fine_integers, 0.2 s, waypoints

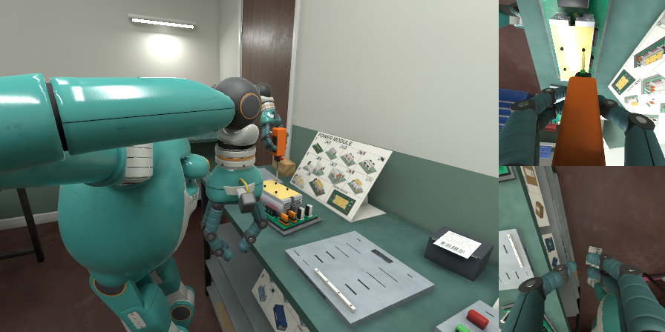R 270 -397 222, 0 1 -100, -97 -25 0, 14, tips 0 -16 145, 12 14 146, -12 15 146. L 453 181 255, 24 -44 -86, 87 49 -1, 35, tips 0 26 145, 12 -27 146, -12 -26 146. Base. Camera 261 -755 482, 8 95 -31, 100 -8 2
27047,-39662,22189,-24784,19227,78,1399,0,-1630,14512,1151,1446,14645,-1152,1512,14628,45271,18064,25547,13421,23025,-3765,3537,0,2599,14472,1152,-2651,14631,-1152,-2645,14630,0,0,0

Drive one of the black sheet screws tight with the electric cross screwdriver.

27035,-39689,22141,-24783,19228,91,1399,0,-1571,14520,1151,1368,14620,-1152,1522,14623,45179,18063,25597,13560,23114,-3695,2036,0,-372,13199,1151,-135,13748,-1151,-146,13746,-1,-3,3
